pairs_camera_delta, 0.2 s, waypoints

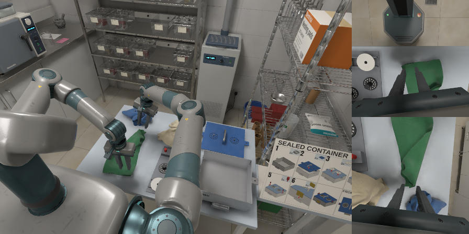R -195 43 1175, -22 69 69, -88 -45 16, 39. L -251 245 982, -2 74 67, -99 -9 8, 30. Base. Camera 912, 2 -74 -68

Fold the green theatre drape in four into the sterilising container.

R: position x=+2 y=+12 z=+11 rotation rx=-0.6 ry=+0.3 rz=-7.8 grip=-7 | L: position x=+11 y=+6 z=+3 | base forward=+0 left=+0 turn_left=+0.0
